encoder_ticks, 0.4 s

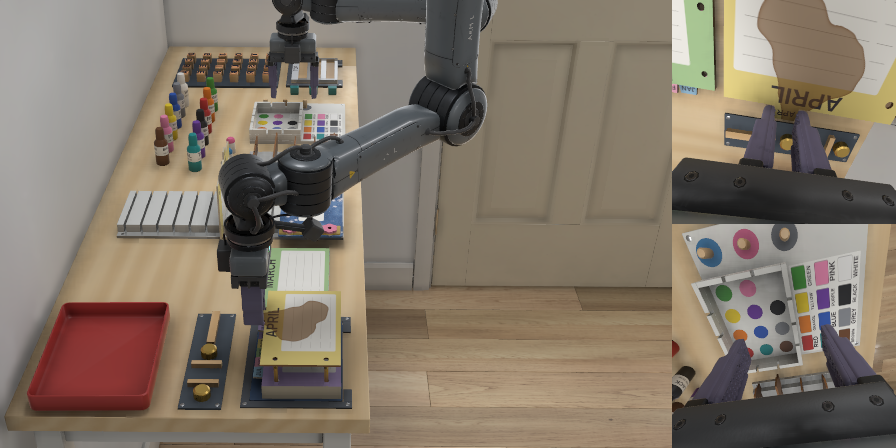R joints -22 -9 16 115 0 -93 -108, 289 -306 91, 0 4 -100, -100 0 0, 75. L joints -7 -7 42 102 -28 -92 -15, 309 436 74, 0 0 -100, -1 100 0, 21. Torso joints 678. Base. Camera 184 1458 872, 1 -84 -54, -100 -1 1
1802,1948,2229,3361,2046,992,821,75,1974,1965,2526,3205,1735,998,1880,21,678,0,0,2048

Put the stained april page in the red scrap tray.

1803,1948,2228,3361,2046,992,821,75,1995,1989,2501,3174,1746,996,1897,0,678,0,0,2048
